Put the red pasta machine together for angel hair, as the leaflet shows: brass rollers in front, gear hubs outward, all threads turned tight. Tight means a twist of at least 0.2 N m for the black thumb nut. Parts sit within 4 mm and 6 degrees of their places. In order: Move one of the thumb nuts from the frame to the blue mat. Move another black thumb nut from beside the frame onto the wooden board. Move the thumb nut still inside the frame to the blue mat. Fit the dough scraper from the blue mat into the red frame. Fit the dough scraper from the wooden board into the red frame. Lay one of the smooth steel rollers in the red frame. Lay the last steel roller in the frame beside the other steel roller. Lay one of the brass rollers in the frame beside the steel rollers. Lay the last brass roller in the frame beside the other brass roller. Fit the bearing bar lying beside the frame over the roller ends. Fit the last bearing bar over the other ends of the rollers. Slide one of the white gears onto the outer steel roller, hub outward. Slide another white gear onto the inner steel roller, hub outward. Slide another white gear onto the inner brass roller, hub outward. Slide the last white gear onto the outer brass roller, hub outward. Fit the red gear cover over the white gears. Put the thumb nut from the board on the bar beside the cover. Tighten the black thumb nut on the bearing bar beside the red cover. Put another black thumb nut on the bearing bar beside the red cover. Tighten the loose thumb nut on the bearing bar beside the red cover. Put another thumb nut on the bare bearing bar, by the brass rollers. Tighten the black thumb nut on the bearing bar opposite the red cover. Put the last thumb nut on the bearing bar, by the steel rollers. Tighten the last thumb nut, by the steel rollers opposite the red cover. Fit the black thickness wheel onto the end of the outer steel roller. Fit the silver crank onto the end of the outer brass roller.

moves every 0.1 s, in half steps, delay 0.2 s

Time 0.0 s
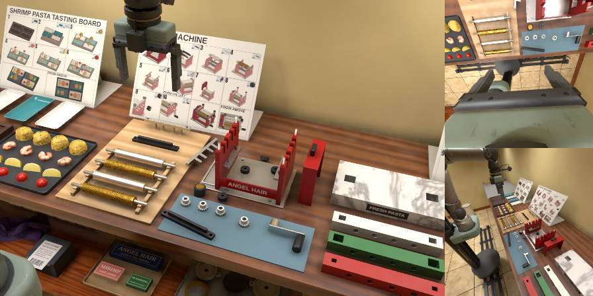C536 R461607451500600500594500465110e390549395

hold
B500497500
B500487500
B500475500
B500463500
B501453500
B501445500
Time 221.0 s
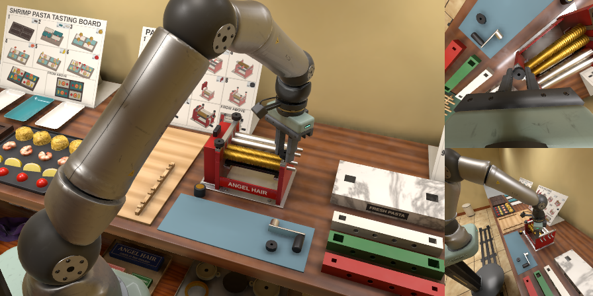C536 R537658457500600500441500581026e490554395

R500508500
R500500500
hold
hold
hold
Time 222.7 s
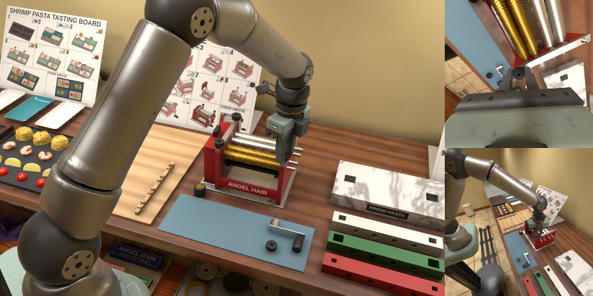C536 R537659458500600500575500566026e482553403

R500500497500618497500
R499500499500616497500
R499500499499616499500e472504529
R499500499500616500500
R497500497500616500500
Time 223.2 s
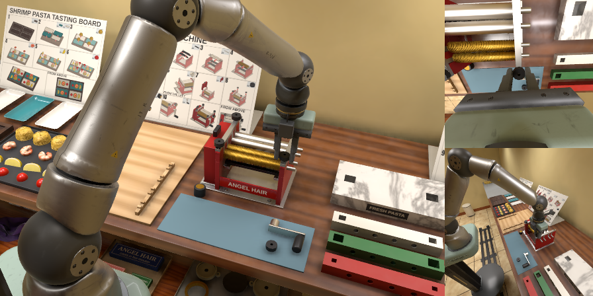C536 R537659458500600500592500460026e476554409

R497500497499616499500
R497500497499616499500
R499500499500616500500
R497500500500616500500e471516530
R497500500500618497500
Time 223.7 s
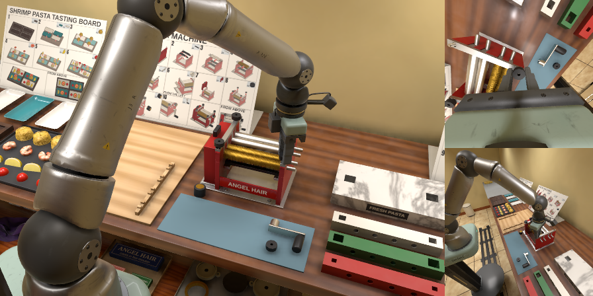C536 R537659458500600500504500400026e470556417

R497500500501618499500
R497500500501616499500
R497500500501616499500
R499500501501616499500
R499498501501616499500
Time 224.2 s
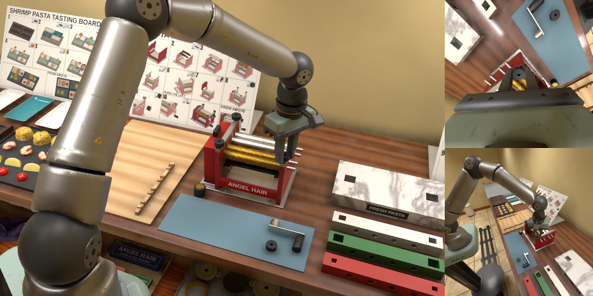C536 R537659457500600499412500453026e462560425

R499498501500608497500e474524530
R499498501500566497500
R500498500501516499510
R500498500501454499500
R500500500500406500500
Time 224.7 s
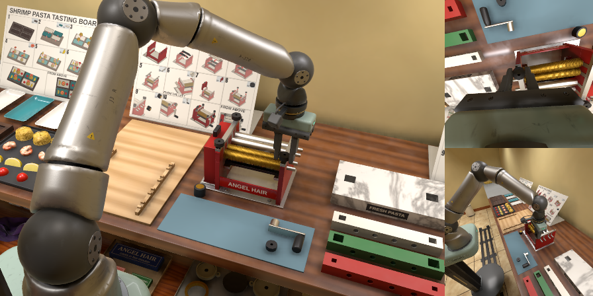C536 R537659457500600499411500545026e457566432

R500502500499386499500
R500500500500382500500
R499498499500382500500
R501500499500384500500e519484474
R500500500499384501500
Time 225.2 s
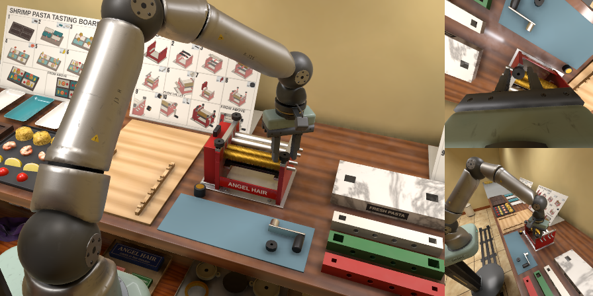C536 R537659458500600500406500467036e462561426

R500500500499384501500
R501500499500384500500
R500500500500384500500
R499500501500384500500
R501498501500384500500
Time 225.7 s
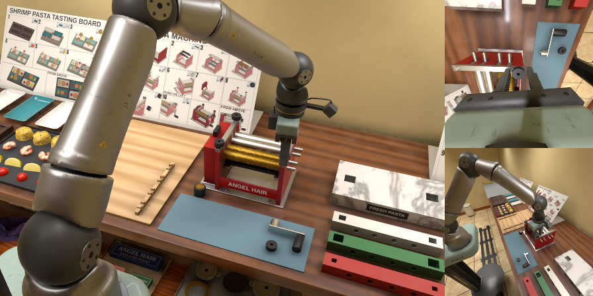C536 R537659457500600500489500401036e468556418

R501500499499384501500
R500500500499384501500
R500500500500384500500
R500500500500384500500
R500500500500384500500
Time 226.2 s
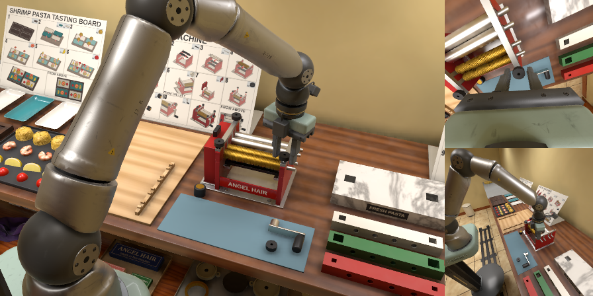C536 R537659457500600500585500447036e475554411

R500500500500384500500
R499500499500384500500e518498481
R500500500500384500500
R499500501500384500500
R500500500500384500500
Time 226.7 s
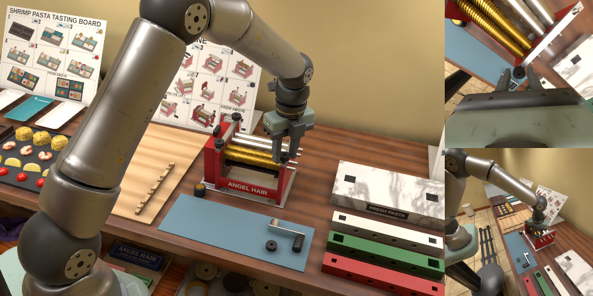C536 R537659457501600500585500553036e481553404

R500500500499384501500
R500500500500392500500
R500500500500434500500
R500500500500486500464
R500500500500546500500
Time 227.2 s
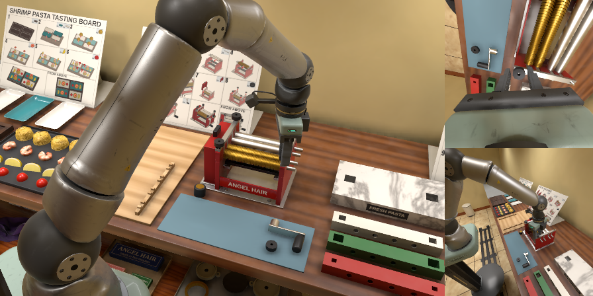C536 R537659457500600500492500600036e487553398

R500500500500594500500
R500500500500614500500
R500500500501618499500
R501500499501616499500
R500500497500616500500
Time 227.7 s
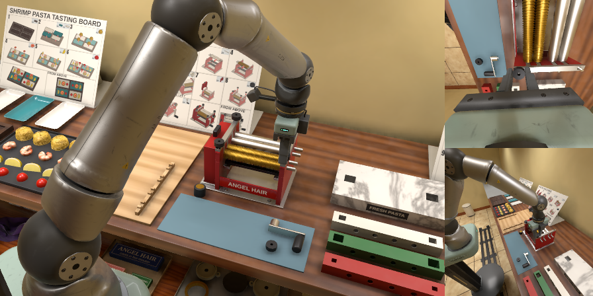C536 R537659458500600500540500592025e485553401

R500500497500618500500
R500500497501616499500
R500500497501616499500e471502528
R500500497500618500500
R499500499500616500500
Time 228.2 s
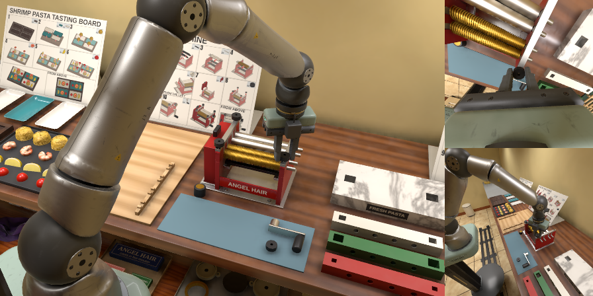C536 R537659458500600500600500504025e479553407

R499500499500616500500
R497500497500616500500
R497500497500616500500
R497500497500618500500
R499500499500618500500
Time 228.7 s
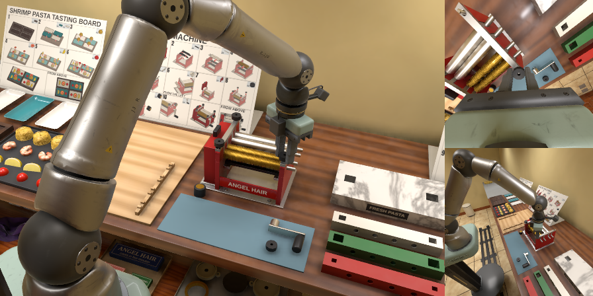C536 R537659458501600500547500412025e472555414

R497500500500616500500
R497500500500616500500
R497500500500616500500e473518532
R497500500500616500500
R497500500500616500500
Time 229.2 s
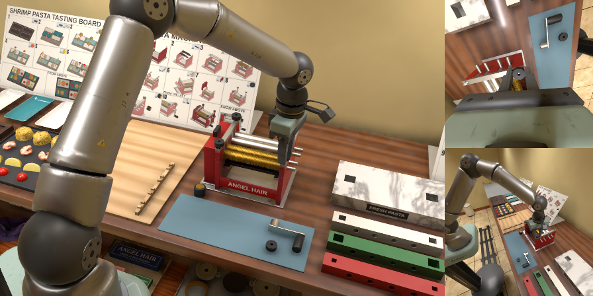C536 R537659457501600500441500420025e465558421

R497500500501616499500
R499500501501616499500
R499498501501608499500
R499498501501568499500
Re490508510
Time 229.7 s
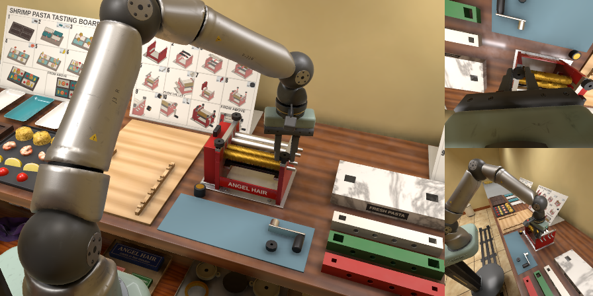C536 R537659457500600500402500518025e459564429

hold
R500498500500500500500
hold
hold
hold
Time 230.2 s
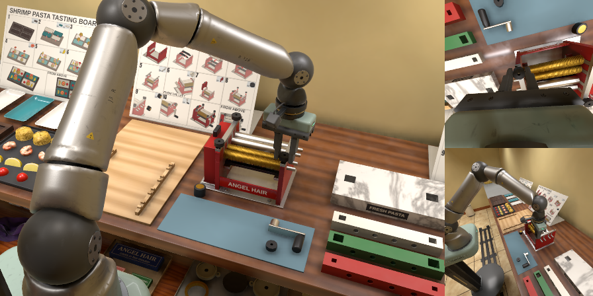C536 R537659457500600500411500546025e457566432

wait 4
R500498500500450500510
R500498500500400500500
R500498500500384500500
R500498500500384500500
R500500500500384500500
R500500500500384500500
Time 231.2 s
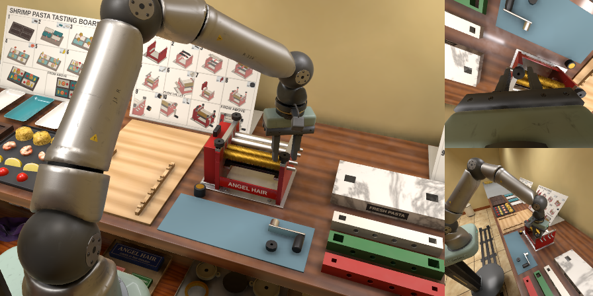C536 R537659457500600500403500477035e460562428

R500500500500384500500
R500498500499384501500
R500500500499384501500
R500500500500384500500
R499500499500384500500e516490477
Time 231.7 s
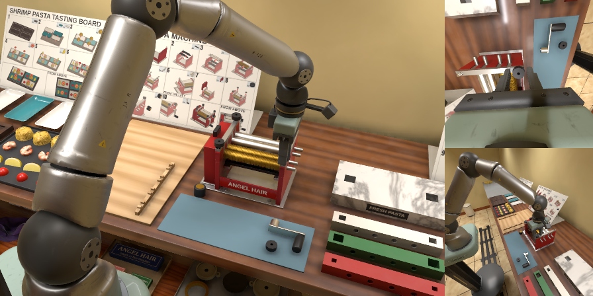C536 R537659457500600500478500403035e467557419

R500500500500384500500
R500500500500384500500
R501498499500384500500
R500500500500384500500
R499502501500384500500
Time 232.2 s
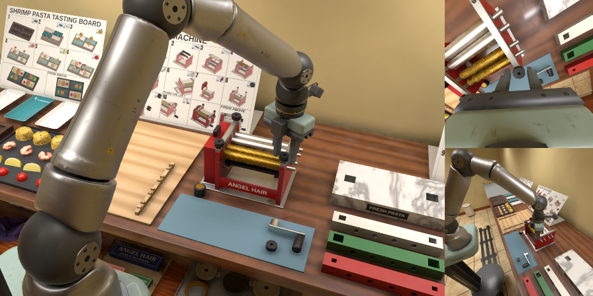C536 R537659457500600500578500437035e473554412

R500500500499384499500
R500498500499384499500
R500500500499382501500
R500500500499382501500
R500500500500384500500
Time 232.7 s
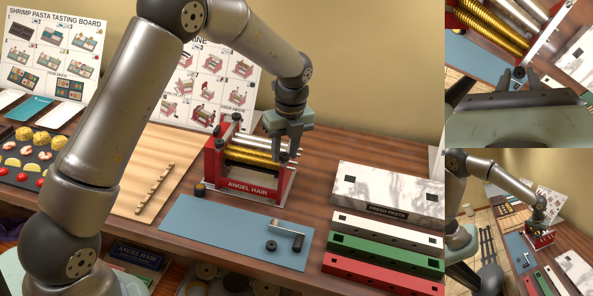C536 R537659458501600500590499543035e480553405

R500500500500384500500
R501500499500384500500
R500500500500392500500
R500500500500434500500e508502491
R500500500500486500465
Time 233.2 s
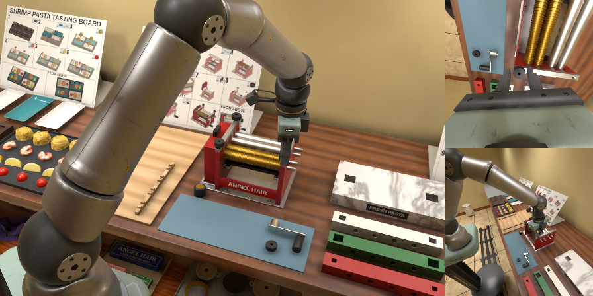C536 R537659457501600500501500600035e487553399

R499500501500548500500
R500500500500596500500
R500500500500614500500
R500500500500616500500
R501500499500616500500
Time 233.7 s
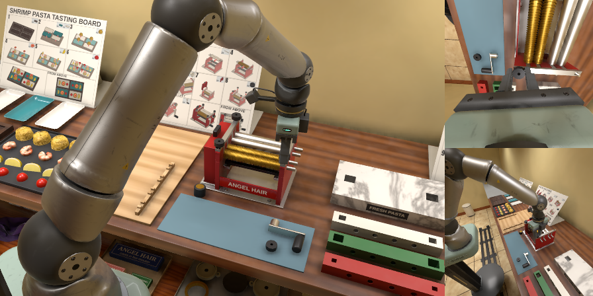C536 R537659458501600500530500595026e485553400

R500500497501616499500
R500500497501616499500
R500500497501618499500
R500500497500616500500
R499500499500616500500
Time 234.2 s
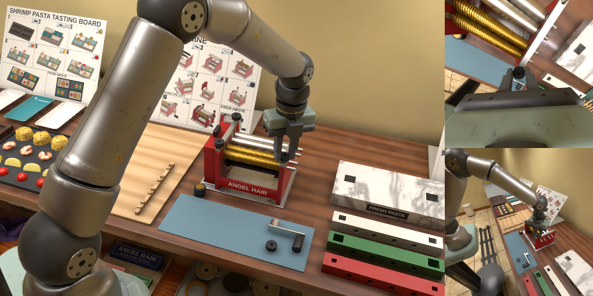C536 R537659458500600500599500515026e480553406

R499500499499616499500
R497500497500616500500e471506530
R497500497500616500500
R497500497500618500500
R497500497500616500500
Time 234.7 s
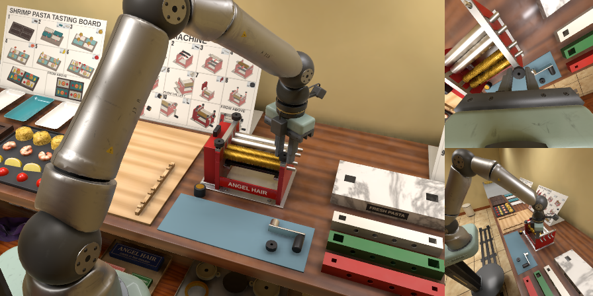C536 R537659458500600500557500418026e473554413

R497500497500616500500
R497500500500616500500
R497500500500616500500
R497500500500616500500
R497500500500616500500
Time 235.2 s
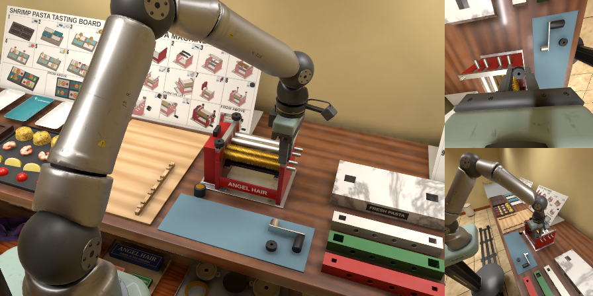C536 R537659457500600500450500413026e466557420

R497500500500616500500
R497500500501618499500e471524533
R499500501501616499500
R499500501500608500500
R499500501500568500500
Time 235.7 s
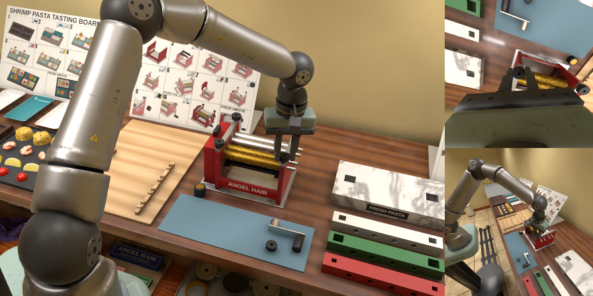C536 R537659457500600500400500507026e460563428

R500498500499514499510
R500500500499452499509
R500500500500406500500
R501500499500386500500
R500500500500384500500
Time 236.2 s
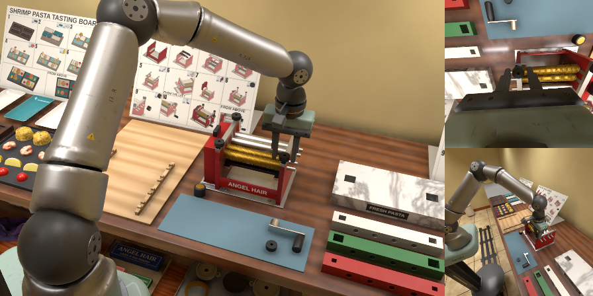C536 R537659458501600499402501522035e458565431

R499500501499384501500
R500500500499382501500e521484475
R501500499500384500500
R500500500500384500500
R500500500500384500500
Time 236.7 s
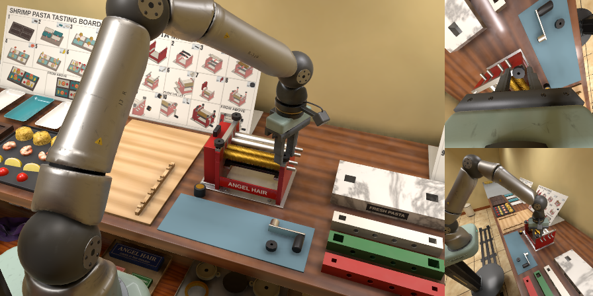C536 R537659458501600500438500421035e464559423

R500498500499384501500
R499500499499384501500
R500500500500384500500
R500500500500384500500
R500500500499384501500
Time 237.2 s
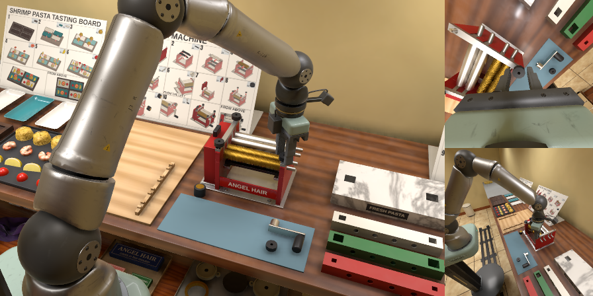C536 R537659457501600500544500410035e471555415

R500500500499384501500
R500500500500384500500
R500500500500384500500
R500500500500384500500e518498481
R500500500500384500500
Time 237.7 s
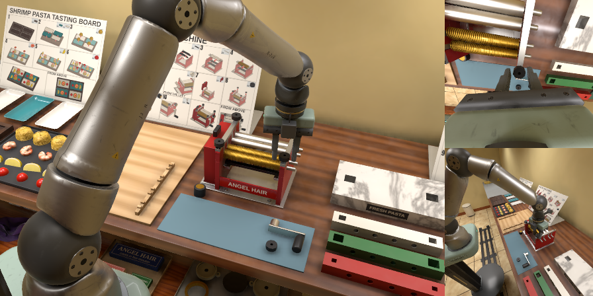C536 R537659457500600500600500500035e477553408

R500500500500384500500
R501500499500384500500
R500500500499384501500
R500500500499384501500
R500500500500392500500
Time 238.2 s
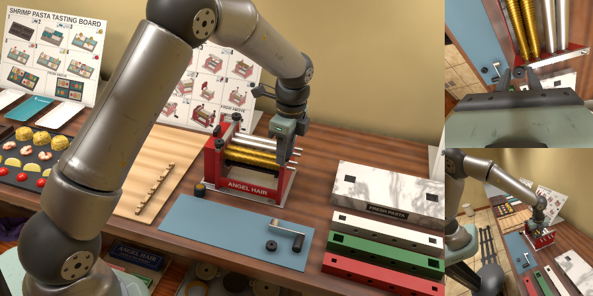C536 R537659457501600500544500590035e483553401

R500500500500434500500
R499500501500478500500
hold
hold
hold
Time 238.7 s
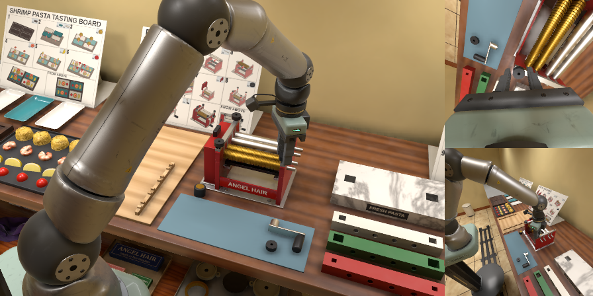C536 R537659457500600499482501598035e488553397

hold
hold
R500502500
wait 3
R500500500500550500465
R500500500501598499500
R500500500501614499500
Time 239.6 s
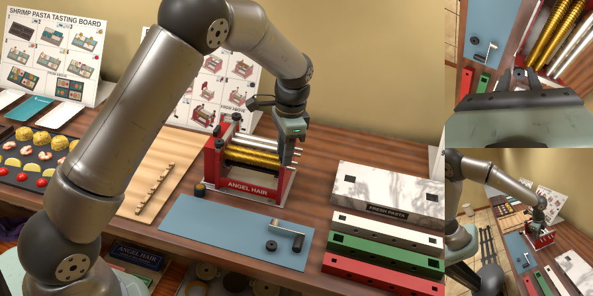C536 R537659457500600500482501598035e488553397

R500500500500616500500
R500500500500618500500
R499500499501618499500
R499500499501616499500
R500498497500616500500e471502528
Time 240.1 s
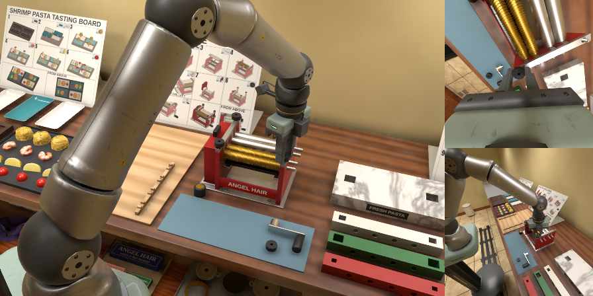C536 R537659458500600500576500565026e482553403

R499498499500616500500
R499498499500616500500
R499498499500616500500
R499498499500618500500
R499498499500618500500
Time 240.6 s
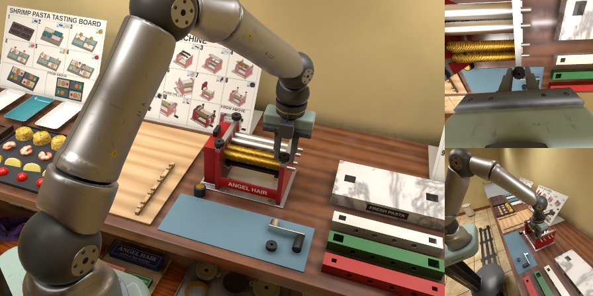C536 R537659458500600500592500460026e475554410

R499498499500616500500
R499498499500616500500
R499498499501616499500
R497498500501616499500
R497498500500616500500
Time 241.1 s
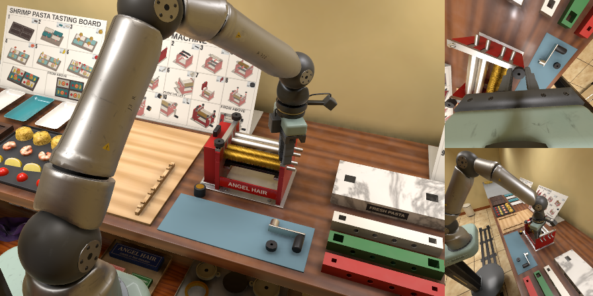C536 R537659458500600500504500400026e469556417

R497498500500618500500e471518533
R497498500500616500500
R497498500500616500500
R497498500500616500500
R499498501500616500500
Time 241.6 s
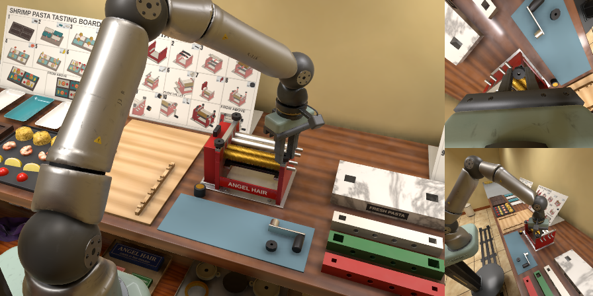C536 R537659457500600500412500453026e462560425

R499498501500608500500
R499498501499566499500
R500498500499514499510
R500498500500454500500
R500500500500406500500e514482480
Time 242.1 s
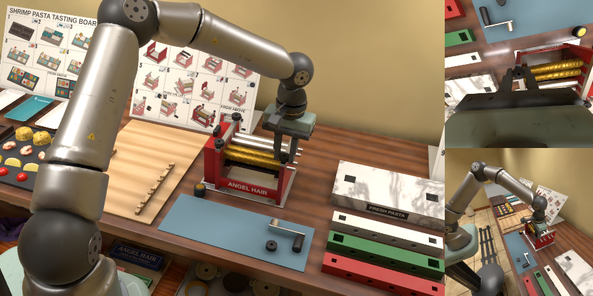C536 R537659457500600500411500545026e457566432

R501500499499386499500
R500500500499384499500
R500500500500384500500
R500500500499384501500
R500500500499384501500
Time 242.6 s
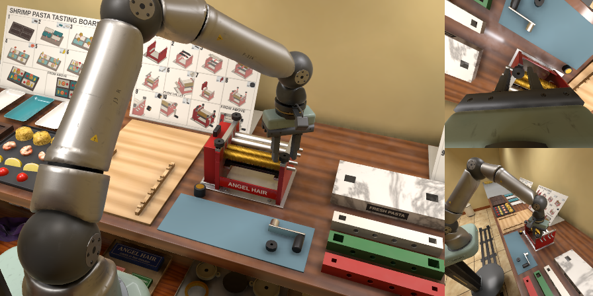C536 R537659458501600500406501467036e461561426

R500500500500384500500
R500500497500384500500
R499498499499384501500
R500500500499384501500
R501500501500384500500
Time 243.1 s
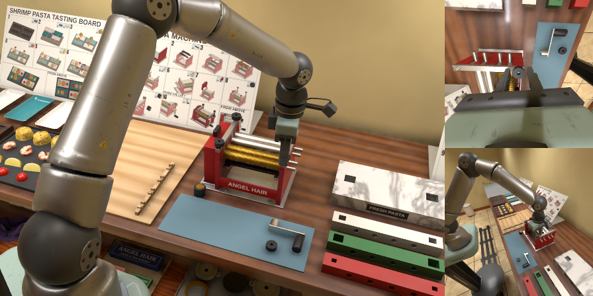C536 R537659457501600500489500401036e468556418

R500500500500382500500e519494480
R500500500499384501500
R499500501499384501500
R500498500500384500500
R500500500500384500500
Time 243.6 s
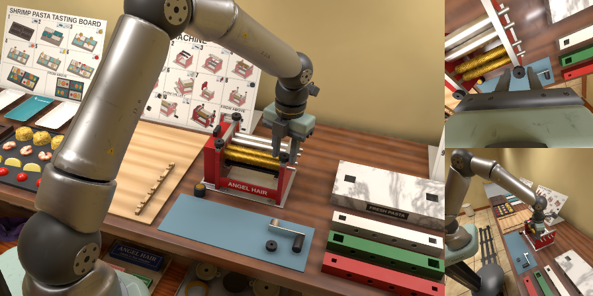C536 R537659458500600499585499447036e474554411

R500500500500384500500
R501500499500384500500
R500500500500384500500
R500500500499384501500
R500500500499384501500
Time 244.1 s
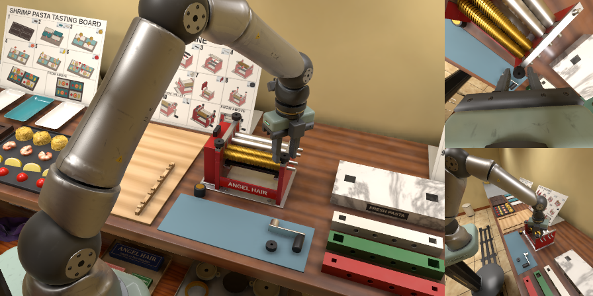C536 R537659457501600500585499553036e481553404

R500500500500384500500
R500500500500392500500
R500500500500434500500
R500500500500478500500
R499500501500496500500
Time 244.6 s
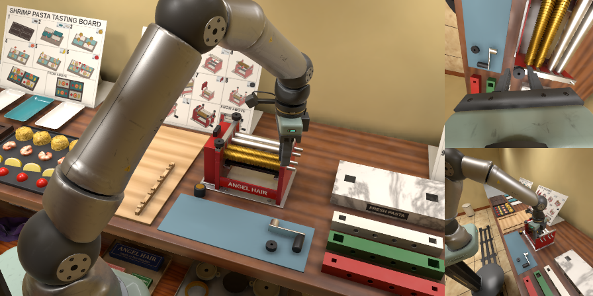C536 R537659457501600499492501600036e488553398

hold
R500500500500508500464
R500500500500548500500
R500500500500588500500
R500500500501606499500e474496525
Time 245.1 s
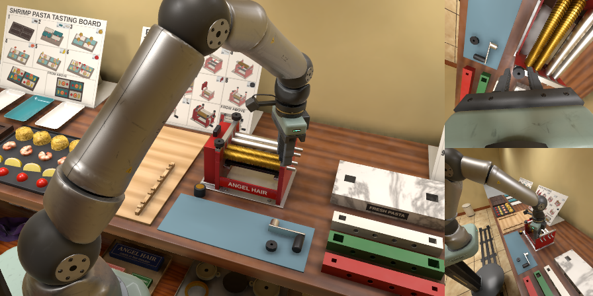C536 R537659457501600499484501599027e488553397

R500500500501608499500
R500500500501608499500
R499500499501608501500
R499500499503608500500
R499500499501608499500
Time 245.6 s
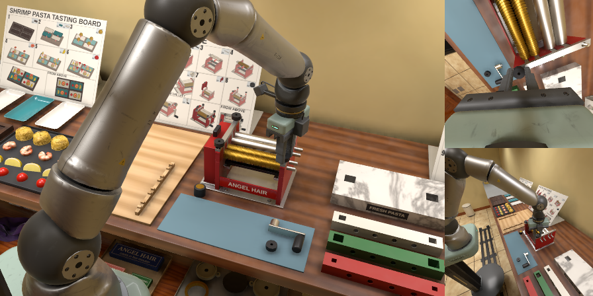C536 R537659458501600499571500570025e482553403

R499500499500608500500
R499500499500610500500
R499500499500610500500
R499500499500608500500
R499500499500608500500
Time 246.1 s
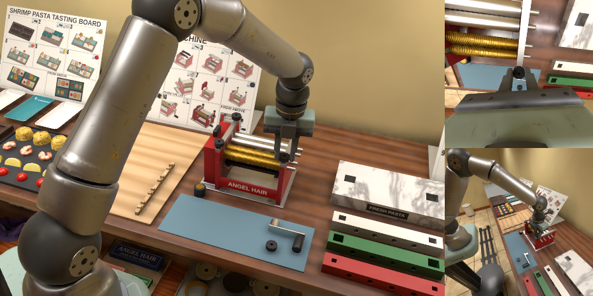C536 R537659458500600500597500474025e477553409

R499500499500608500500e472508529
R499500499500608500500
R499500499500608500500
R499500499500608500500
R497500500500608500500
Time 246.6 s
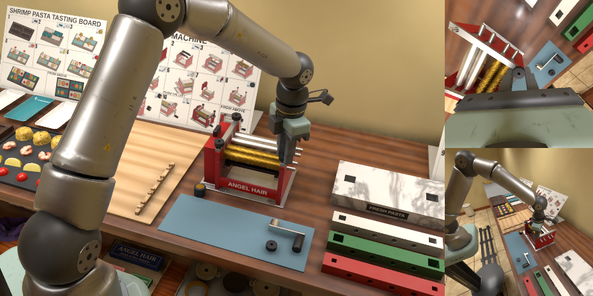C536 R537659458501600500526500404025e470555416

R497500500500610500500
R497500500500610500500
R499500499500608500500
R499500499500604500500
R499500499500580500500
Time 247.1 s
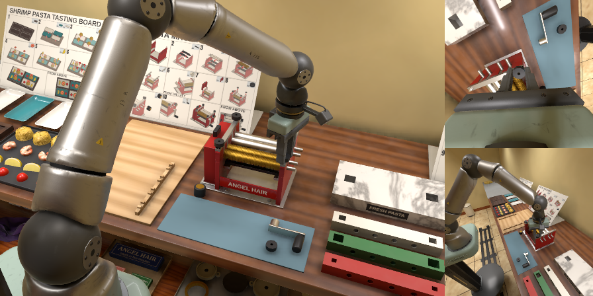C536 R537659457500600500430500429025e464559423

R500500500500466500500
hold
hold
hold
hold
